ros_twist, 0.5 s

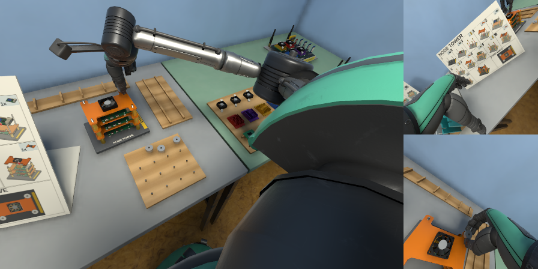R 565 -241 120, 2 0 -100, 94 -33 2, 14, tips 14 32 124, 23 62 125, 6 61 124, -10 42 56, -22 41 51. L 383 371 214, 0 0 -100, -88 48 0, 96, tips 15 12 123, 21 -106 124, 4 -106 125, -13 -107 122, -28 -104 102. Base. Head -46 46. Camera 111 -58 483, 38 -50 -78, -71 -70 9

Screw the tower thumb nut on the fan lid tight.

right_twist: {linear: {x: -0.001, y: 0.002, z: 0.000}, angular: {x: -0.01, y: -0.01, z: -0.84}}
right_gripper: {position: 0.000}
right_thumb: {thumb_x: 0.002, thumb_y: 0.000, thumb_z: 0.000}
right_index: {index_x: 0.001, index_y: 0.002, index_z: 0.000}
right_middle: {middle_x: 0.000, middle_y: 0.000, middle_z: 0.000}
right_ring: {ring_x: 0.000, ring_y: 0.000, ring_z: 0.000}
right_little: {little_x: 0.000, little_y: 0.000, little_z: 0.000}
left_twist: {linear: {x: 0.000, y: 0.000, z: 0.000}, angular: {x: 0.00, y: 0.00, z: 0.00}}
left_gripper: {position: 0.096}
left_thumb: {thumb_x: 0.000, thumb_y: 0.000, thumb_z: 0.000}
left_index: {index_x: 0.000, index_y: 0.000, index_z: 0.000}
left_middle: {middle_x: 0.000, middle_y: 0.000, middle_z: 0.000}
left_ring: {ring_x: 0.000, ring_y: 0.000, ring_z: 0.000}
left_little: {little_x: 0.000, little_y: 0.000, little_z: 0.000}
cmd_vel: {linear: {x: 0.000, y: 0.000}, angular: {z: 0.000}}
head: {pan: 0.00, tilt: 0.00}
